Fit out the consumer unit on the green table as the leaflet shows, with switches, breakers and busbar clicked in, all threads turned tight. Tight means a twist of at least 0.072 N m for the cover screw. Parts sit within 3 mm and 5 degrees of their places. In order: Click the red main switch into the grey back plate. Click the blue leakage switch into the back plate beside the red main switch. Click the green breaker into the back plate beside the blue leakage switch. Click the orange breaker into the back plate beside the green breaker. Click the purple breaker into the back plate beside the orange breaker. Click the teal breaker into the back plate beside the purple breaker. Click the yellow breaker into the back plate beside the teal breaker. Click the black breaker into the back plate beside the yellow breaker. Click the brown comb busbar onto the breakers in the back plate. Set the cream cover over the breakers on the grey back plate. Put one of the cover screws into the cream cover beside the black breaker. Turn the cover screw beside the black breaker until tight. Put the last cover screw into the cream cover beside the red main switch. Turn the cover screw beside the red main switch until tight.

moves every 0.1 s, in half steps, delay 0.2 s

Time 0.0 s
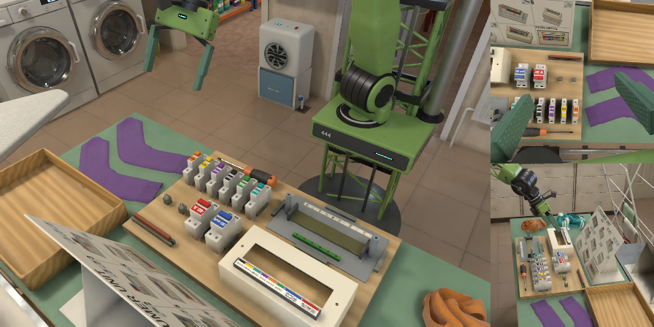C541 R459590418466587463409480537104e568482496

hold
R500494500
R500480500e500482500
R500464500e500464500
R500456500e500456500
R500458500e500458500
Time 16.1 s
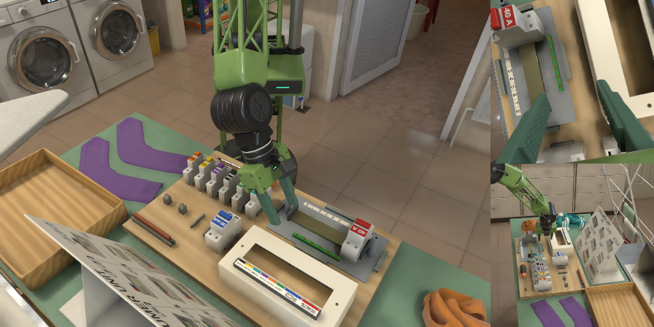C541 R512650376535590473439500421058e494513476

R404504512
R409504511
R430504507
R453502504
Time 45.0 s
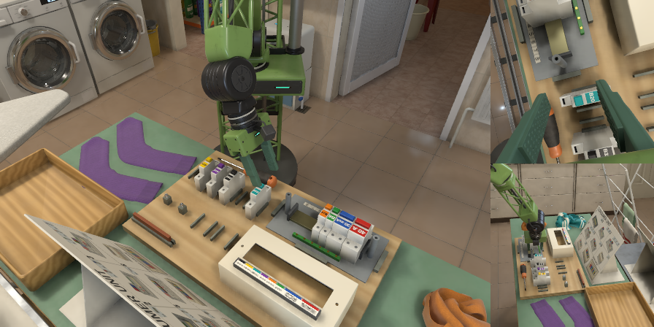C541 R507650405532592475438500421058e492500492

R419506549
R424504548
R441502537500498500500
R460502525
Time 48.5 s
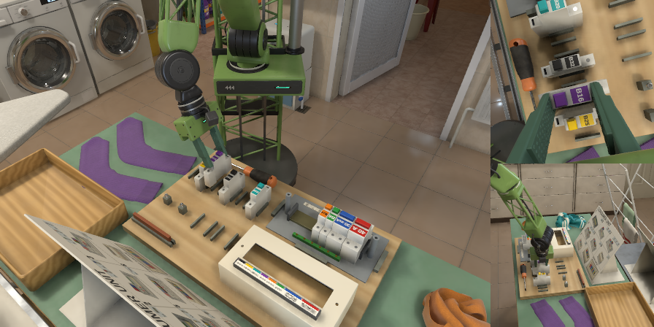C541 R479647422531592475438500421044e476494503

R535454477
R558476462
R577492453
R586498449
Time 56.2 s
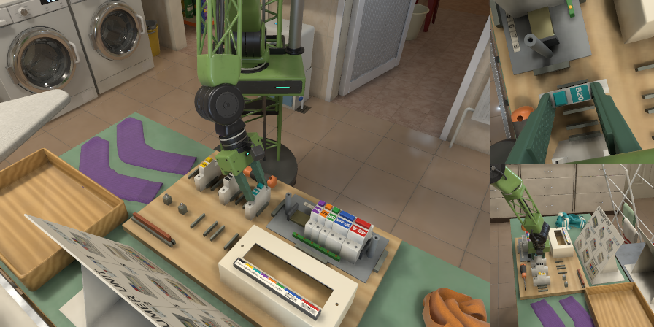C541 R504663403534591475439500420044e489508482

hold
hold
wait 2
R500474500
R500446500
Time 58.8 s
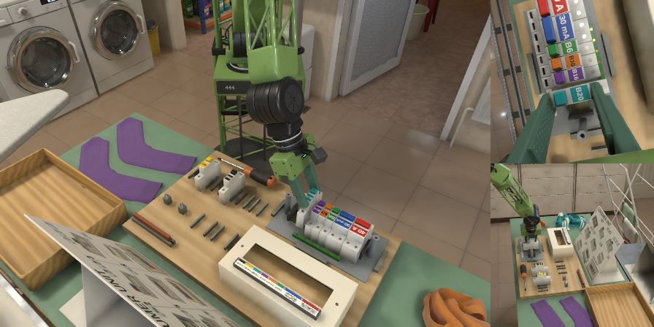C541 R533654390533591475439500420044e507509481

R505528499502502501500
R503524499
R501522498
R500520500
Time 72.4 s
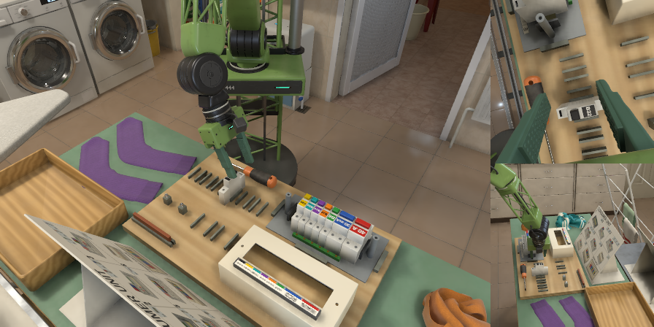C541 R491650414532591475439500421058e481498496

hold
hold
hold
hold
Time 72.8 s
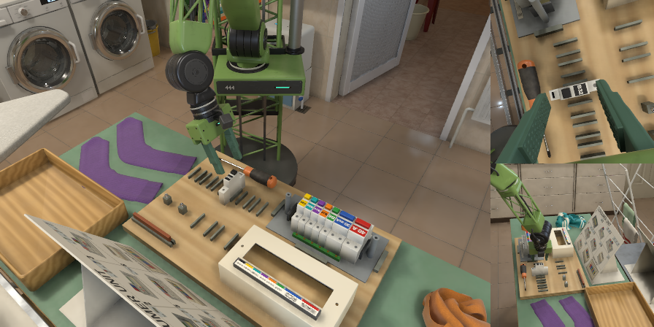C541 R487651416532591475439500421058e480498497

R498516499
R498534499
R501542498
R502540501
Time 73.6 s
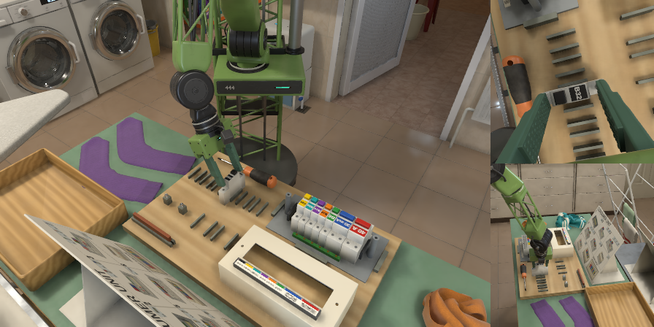C541 R487662416532591475439500421058e478503489

hold
R500500500500500500460
R500500500500500500460
R500500500500500500460
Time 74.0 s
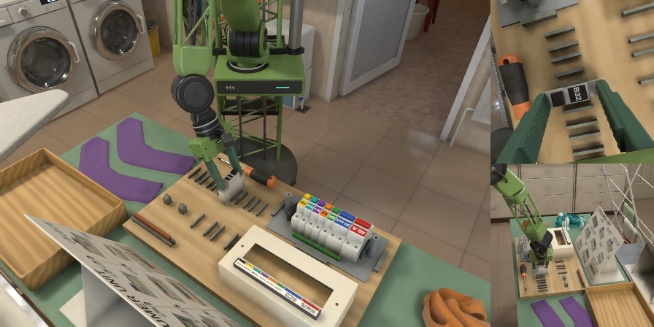C541 R487663416532591475439500421058e478505488

R500500500500500500460
R500500500500500500490
R500500500500500500490
R500500500500500500490
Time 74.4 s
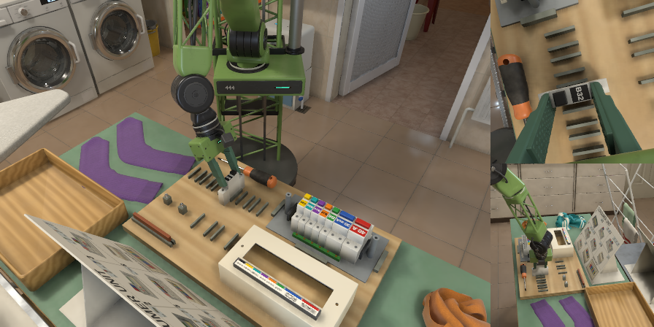C541 R487663416532591475439500421044e478505488

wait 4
R500476500
R500450500
R502424501
R501414498
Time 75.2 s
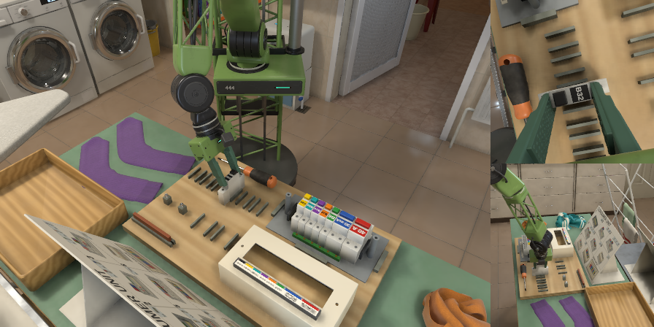C541 R487661416532591475439500421044e478503489

R503410499
R508420495
R524446487
R542468476
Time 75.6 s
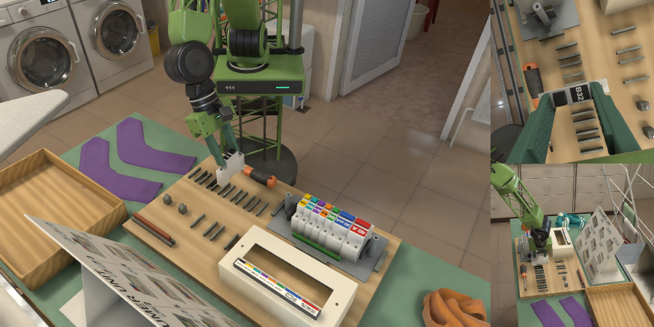C541 R488641416532591475439500421044e482493504

R564488464
R580496457
R586500454
R585500455
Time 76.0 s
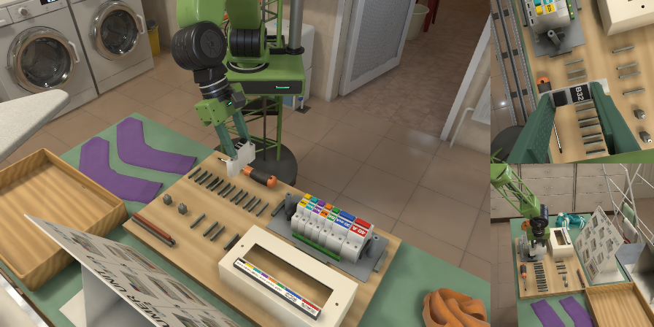C541 R499635410532592476439500421044e490493503

R582500456
R580504457
R565518466
R545538476
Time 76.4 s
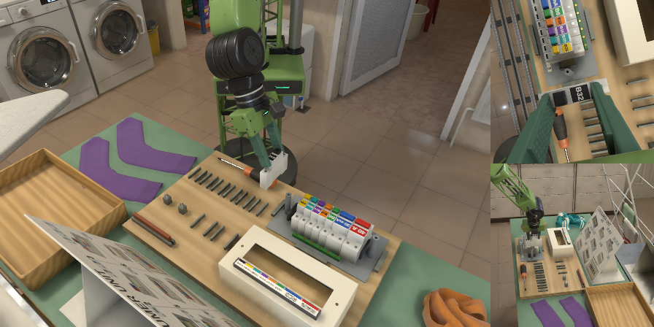C541 R517635400532592476439500421044e499496497

R524558487
R509574493
R502564497
R503544499
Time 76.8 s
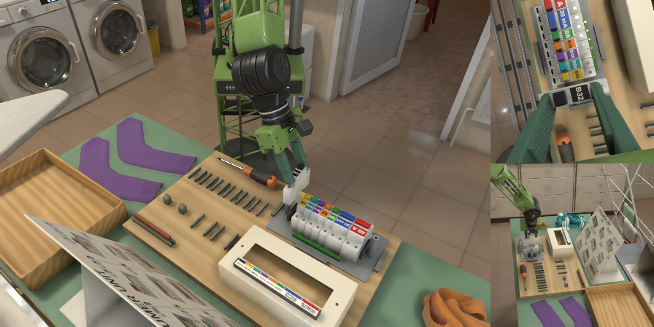C541 R526645395532591475439500421044e503503487

R502520501
hold
hold
hold
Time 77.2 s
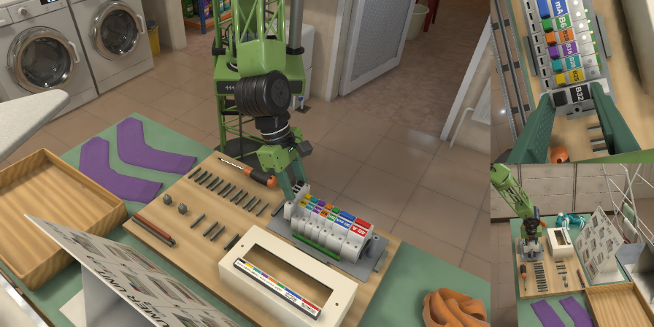C541 R526654395532591475439500421044e503506484

R503512499502500501500
R504524500
R504530500
R502526501
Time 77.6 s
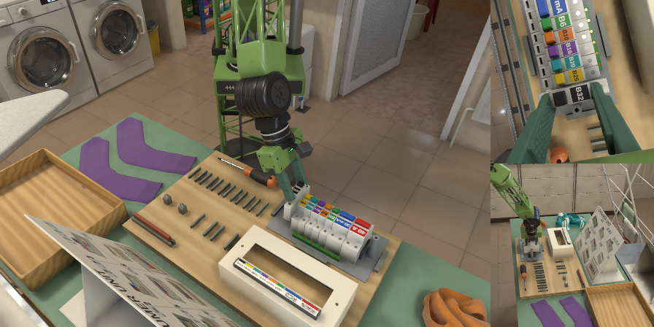C541 R527655395532592476439500421044e504507483

R500526500
R500522500
R500518500
R500520500
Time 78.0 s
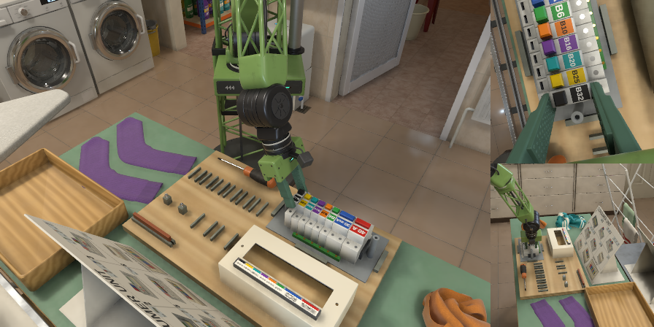C541 R527661395532592476439500421044e504510479

R500522500
R500520500
R500508500
R500498500
R500496500
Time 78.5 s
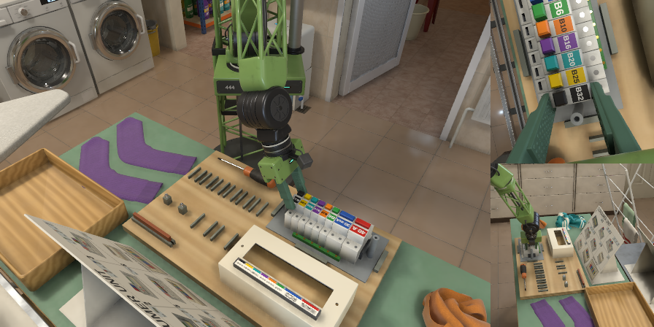C541 R527661395532592475439500421044e504510479

hold
hold
R500500500500500500500
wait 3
R500500500500500500514
hold
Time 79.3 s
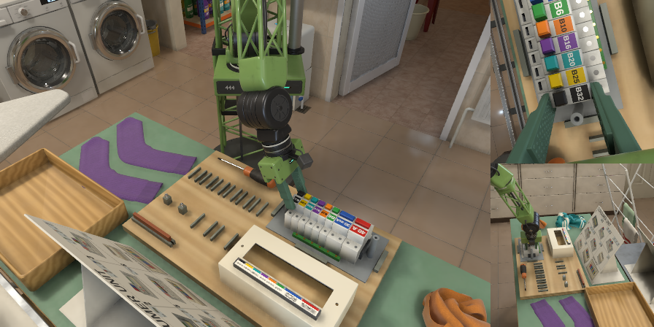C541 R527661395532592475439500421044e504510479

hold
hold
hold
hold
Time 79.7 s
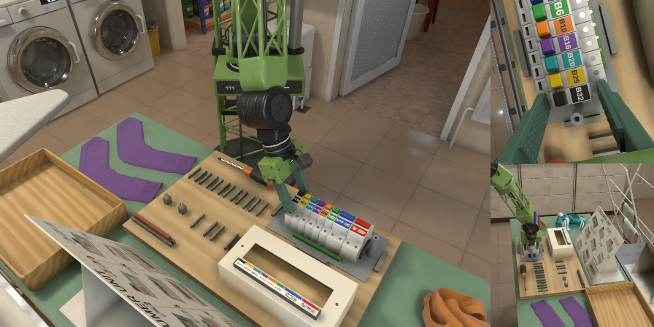C541 R527661395532592475439500421058e504510479

R496472502502500501500
R491446504
R477440503
R460456497
R431474494
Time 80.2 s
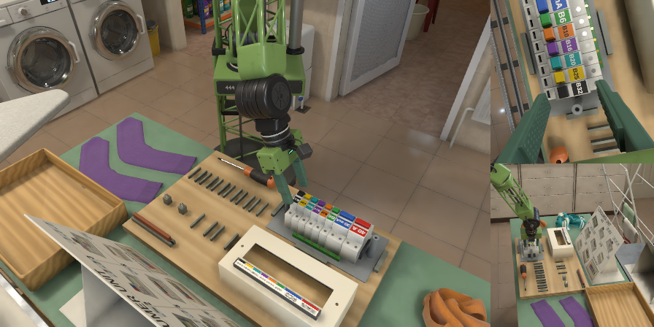C541 R525652395531592476439500421058e503505485

R410492490498500499473
R401504487
R399506486
R398506488
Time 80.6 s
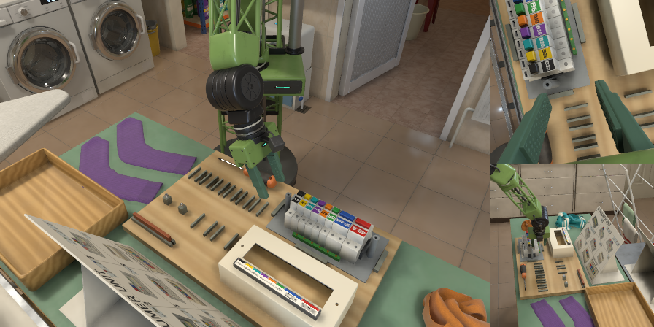C541 R509649394532592475439500421051e495504486

R398506488
R398504488500500500500
R397504485498500499500
R396506487
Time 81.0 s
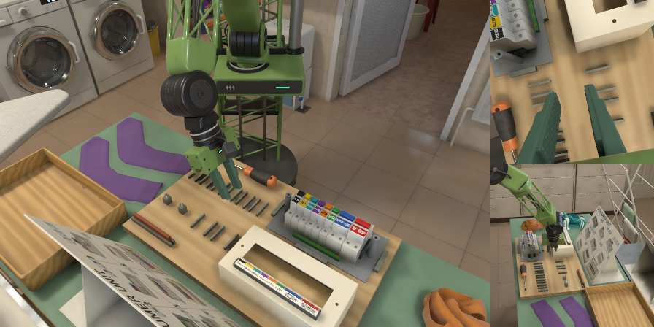C541 R487650391532591475439500421031e482507484

R398508488
R401516487500500500500
R403524486
R411540489
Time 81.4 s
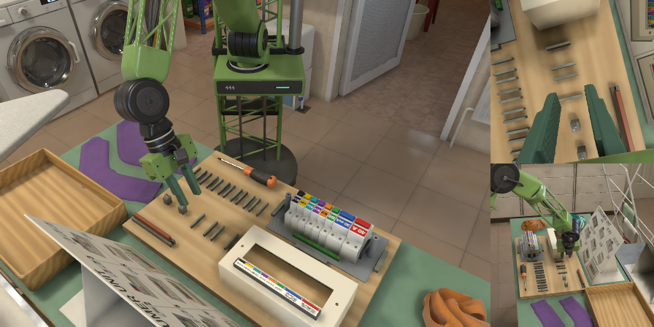C541 R464652388533591475439500421031e468511482

R422550490498500499500
R444548492
R465536496
R485518498
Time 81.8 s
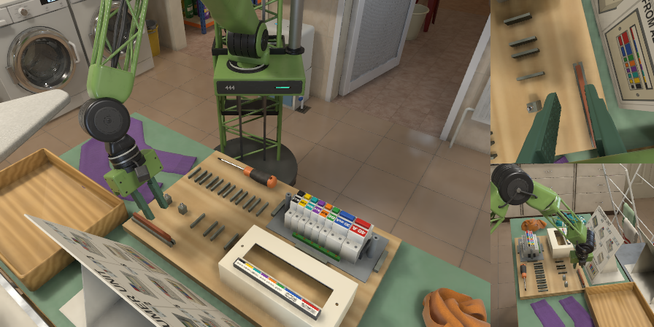C541 R444662385534591474439500421031e453521476

hold
hold
R500500500
R497504501500500500489
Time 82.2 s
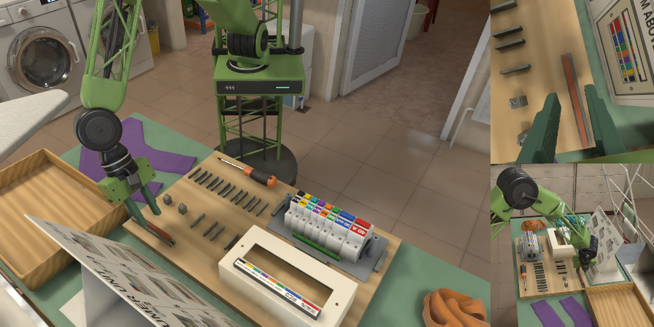C541 R442664385533591474439500421031e451523475

R495516504
R494532506
R495540504
R499536502
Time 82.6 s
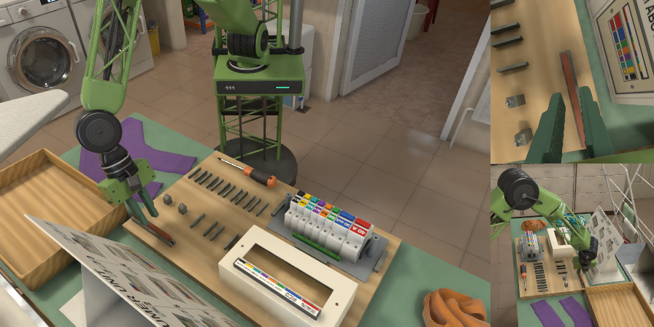C541 R441667386533591474439500421020e450524475

R500520500
hold
hold
R500500500500498500480
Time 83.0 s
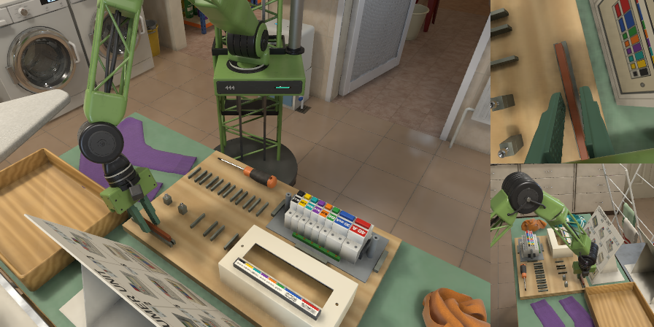C541 R441673386533591474439500421020e449528472

hold
hold
hold
hold
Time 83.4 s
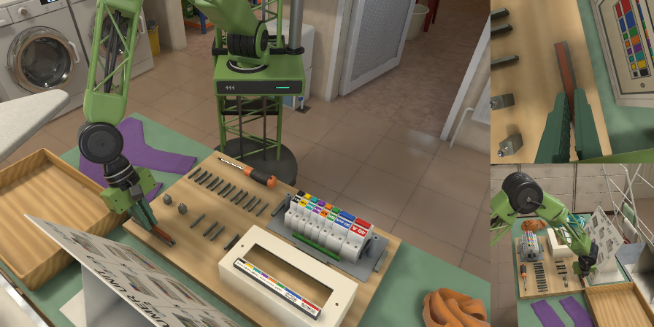C541 R441673386534591474440500420007e449528472

hold
hold
R500500500
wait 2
R500474500
R500444500
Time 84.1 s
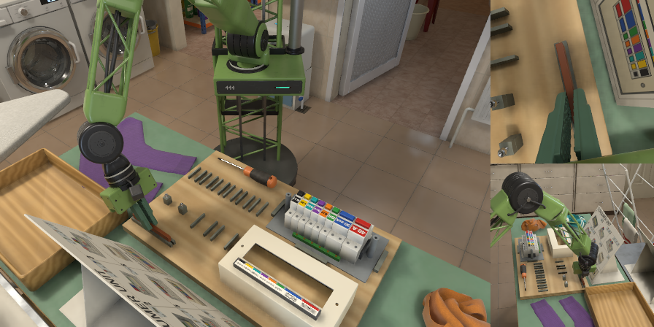C541 R441673386534591474440500420007e449528472

R502416501
R505408499
R522416502
R545438503
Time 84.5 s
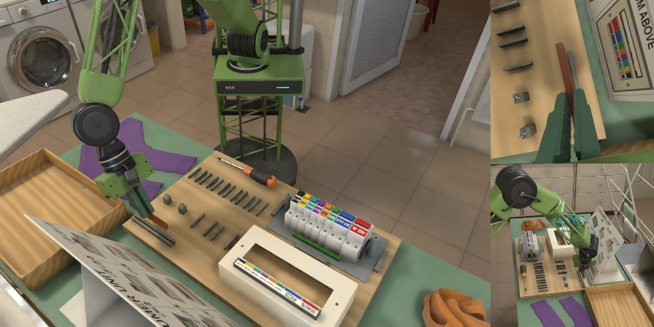C541 R441657386533591474440500420007e452519479

R572464504
R590484505
R603496508
R605500507
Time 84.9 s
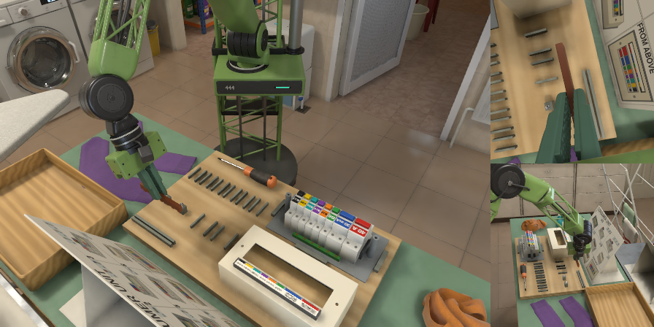C541 R456648387533591474440500420007e462512484

R605498507
R604498506
R604498506
R605500507
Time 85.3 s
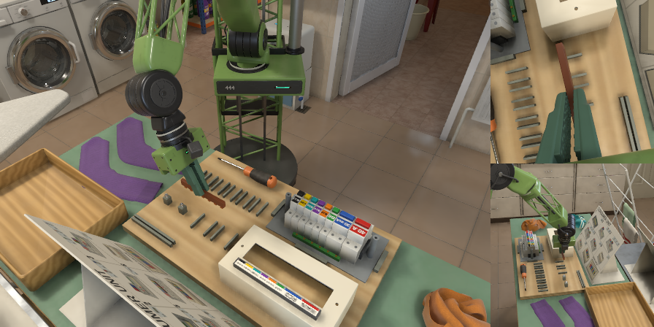C541 R479647388533591474440500420007e476508484

R604498509500502500500
R603498508
R604498506
R604498506
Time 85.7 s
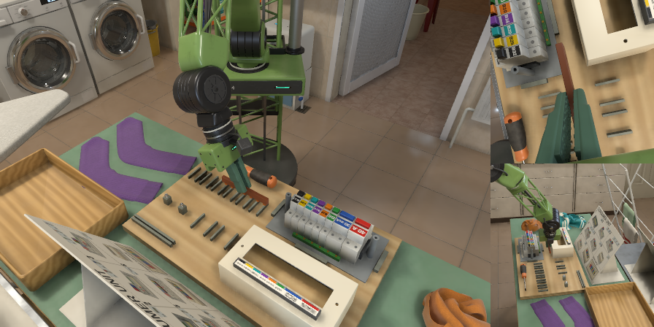C541 R503647390533591474439500421007e489505485

R605498507
R605498507
R603504508
R598508508
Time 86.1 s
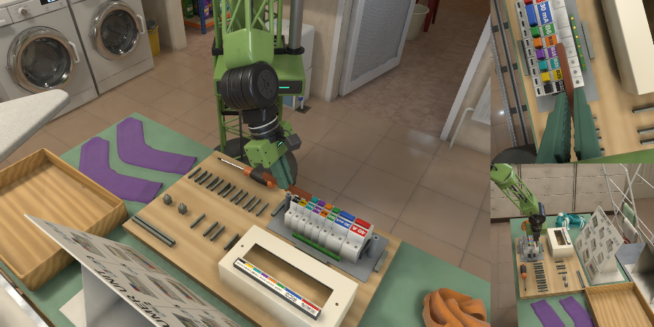C541 R523647391533591474439500421007e499504486

R580518506
R558530505
R529538501
R509536501
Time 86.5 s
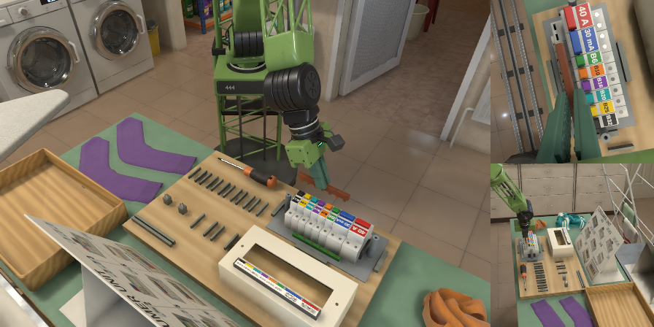C541 R543650393533591474439500421007e512505486

R500522500
hold
hold
hold
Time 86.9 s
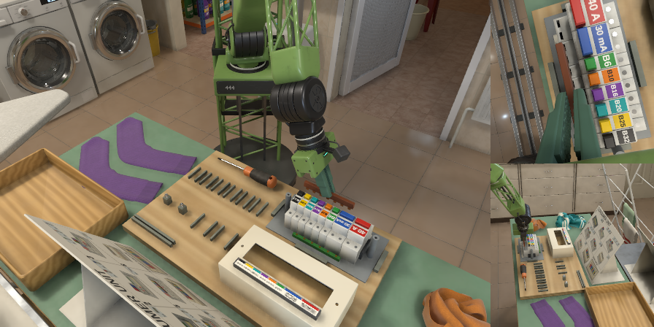C541 R545656393533591474439500421007e514509481

R500516500
R500530500
R499534497
R500526500
R499524502
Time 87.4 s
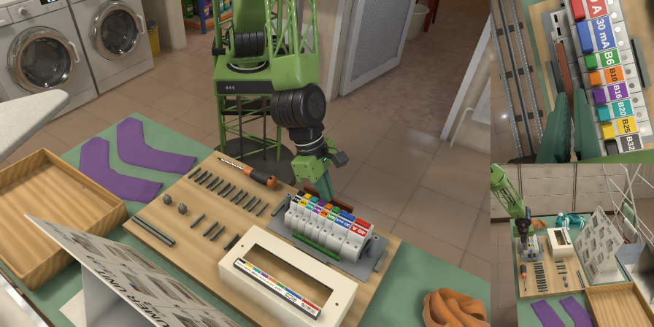C541 R545661393533591474439500421007e515511479

R500522500
R501524498
R503520499
R503510499
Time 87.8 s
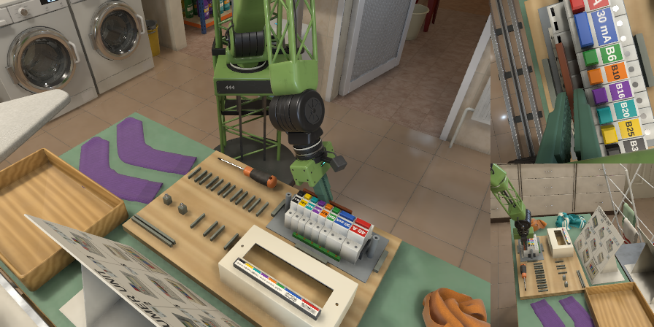C541 R545663393533591474439500421007e515512477

R503500499
R503498499
hold
hold
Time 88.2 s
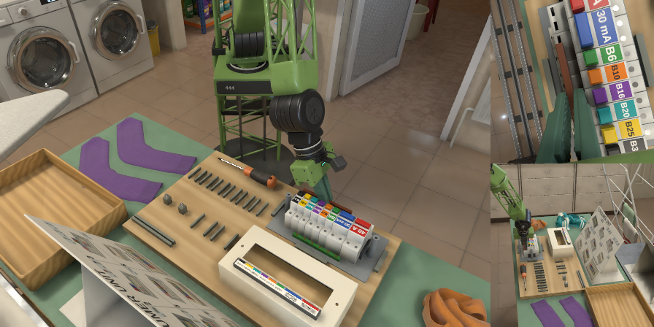C541 R545663393533591474439500421007e515512478

R500500500
hold
hold
hold
R500500500
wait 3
R500500500500500500510
R502500501500500500506
R503498499
hold
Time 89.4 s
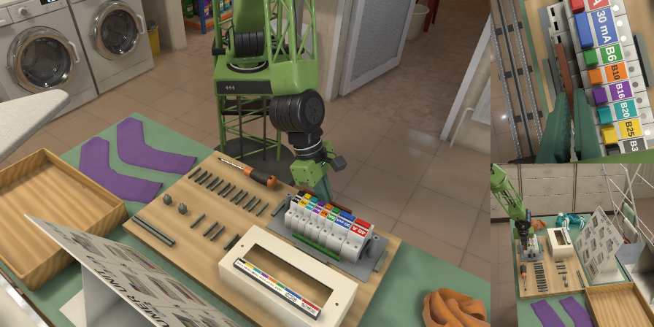C541 R545663393533591474439500421012e515512478

hold
R500500500
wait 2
R502472501
R500446500
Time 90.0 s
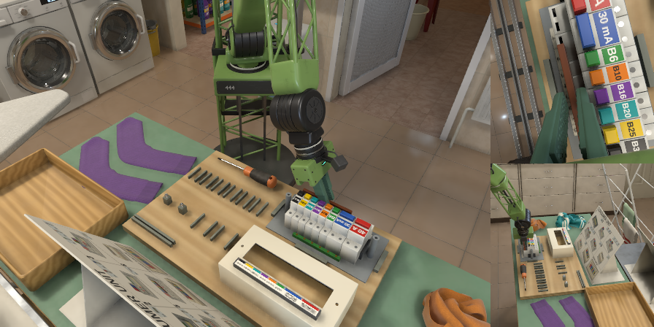C541 R545663393533591474439500421013e515512478

R495438492
R486452477
R472472453
R458488430500500500527
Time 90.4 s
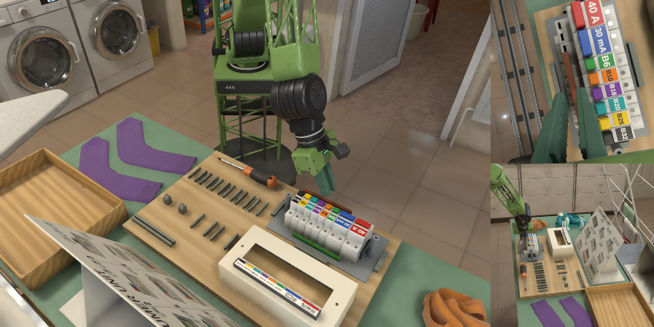C541 R545652392533591474439500421013e513507483

R449502414
R447502410
R443500408
R443500408
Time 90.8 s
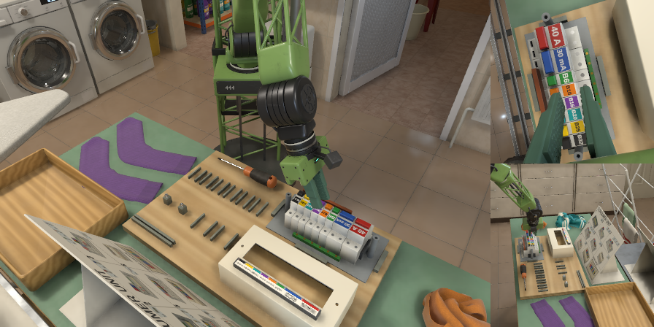C541 R537650379533591474439500421028e509512478

R445500409
R445502409
R445502409
R449502414
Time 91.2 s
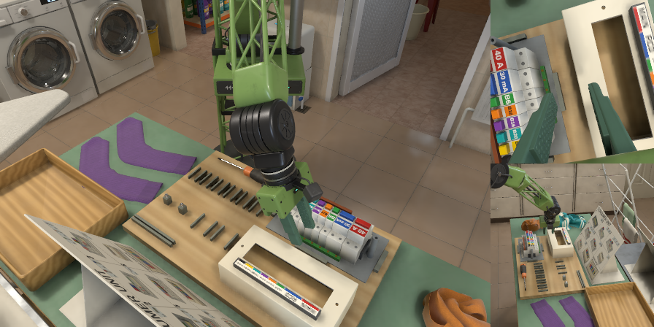C541 R524649358533591475439500421040e502522466

R459500433
R474500454
R487500478
R495502492
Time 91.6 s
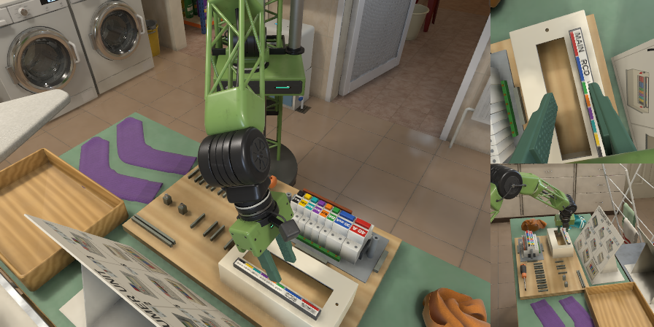C541 R512650339533591475439500421040e494536455

hold
hold
R502518501500500500484
R502534501
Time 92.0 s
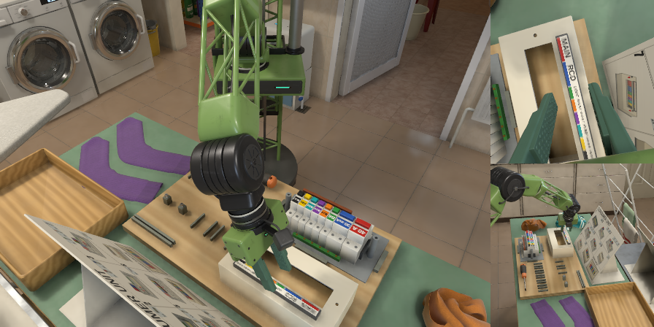C541 R511650337533591474439500421040e494537454

R501542498
R500532500
R500518500
hold
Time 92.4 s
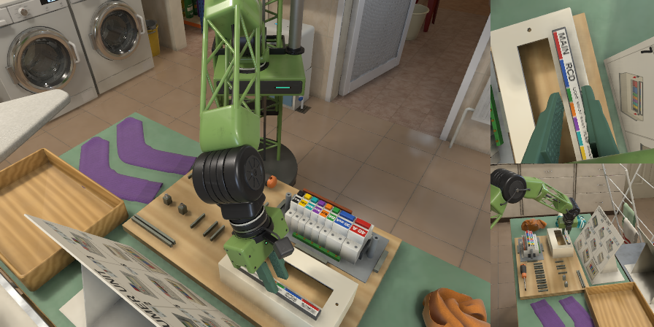C541 R512657337533591474439500421024e494540452

R500502500
R500502500500500500476
hold
hold
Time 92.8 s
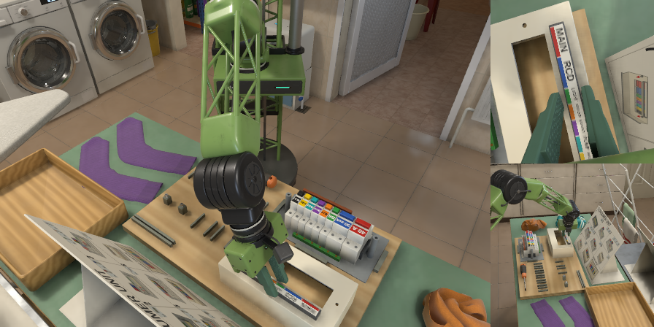C541 R512658337533591474439500421024e494541452

hold
hold
hold
R500498500
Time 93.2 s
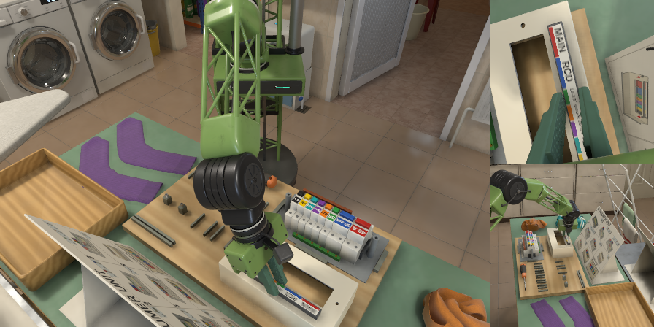C541 R512659337533591474439500421017e494541452

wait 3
R500478500
R500452500
R499426502
R499412502501500498500
